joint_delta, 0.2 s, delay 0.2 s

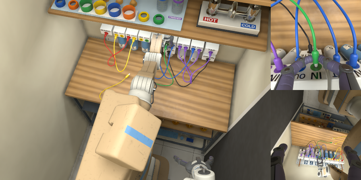R joints 119 12 -81 100 -66 33 4, 297 38 536, -10 48 -87, -98 -21 0, 126, tips 0 -74 146, 0 74 147. L joints -1 51 94 46 -37 -93 -59, 50 800 209, 0 6 -100, -100 5 0, 8, tips 0 12 145, 0 -13 145. Torso joints 752. Base. Camera 170 -195 1622, -15 41 -90, 97 24 -6

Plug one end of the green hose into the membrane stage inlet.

R501497499498500500500500t500500500i500500500 L486553473399548556472492t500464475i500550458 B500500500
